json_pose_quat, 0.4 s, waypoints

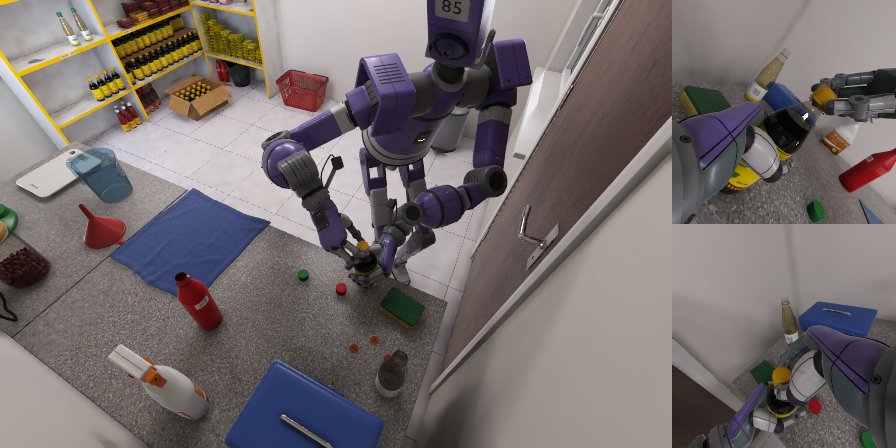R 447 -376 1041, 17 65 -74, 94 -33 -7, 20, tips 12 29 123, 24 64 125, 6 65 125, -10 40 63. L 445 -396 941, -2 -96 -26, -100 2 0, 8, tips 15 -31 121, 20 -59 122, 4 -49 122, -12 -56 118. Camera 841 -563 1632, -62 20 -76, 30 95 0
{"right": {"position": [0.447, -0.376, 1.041], "rotation": [0.236, -0.766, -0.530, -0.276], "gripper": 0.020, "thumb": [0.012, 0.029, 0.123], "index": [0.024, 0.064, 0.125], "middle": [0.006, 0.065, 0.125], "ring": [-0.010, 0.040, 0.063]}, "left": {"position": [0.445, -0.396, 0.941], "rotation": [0.434, 0.557, -0.567, 0.425], "gripper": 0.008, "thumb": [0.015, -0.031, 0.121], "index": [0.020, -0.059, 0.122], "middle": [0.004, -0.049, 0.122], "ring": [-0.012, -0.056, 0.118]}}

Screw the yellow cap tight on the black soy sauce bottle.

{"right": {"position": [0.446, -0.375, 1.041], "rotation": [0.209, -0.834, -0.421, -0.287], "gripper": 0.004, "thumb": [0.021, 0.068, 0.105], "index": [0.020, 0.044, 0.117], "middle": [0.005, 0.042, 0.115], "ring": [-0.010, 0.041, 0.058]}, "left": {"position": [0.446, -0.396, 0.939], "rotation": [0.433, 0.558, -0.566, 0.425], "gripper": 0.001, "thumb": [0.017, -0.061, 0.110], "index": [0.020, -0.044, 0.117], "middle": [0.004, -0.043, 0.120], "ring": [-0.012, -0.053, 0.117]}}
